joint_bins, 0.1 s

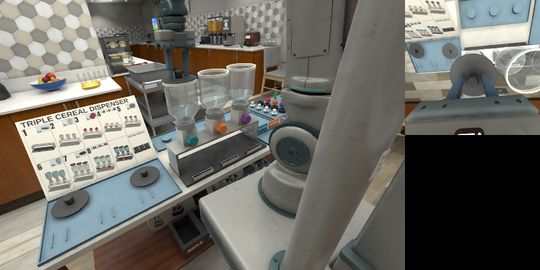R joints -17 1 1 103 3 76 12, 435 130 384, -1 5 -100, 8 -100 -6, 43. Torso joints 527. Base. Camera -144 337 502, 78 -37 -50, -46 -88 -7

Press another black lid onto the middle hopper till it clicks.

128 128 128 123 128 134 129 100 128 128 128 128
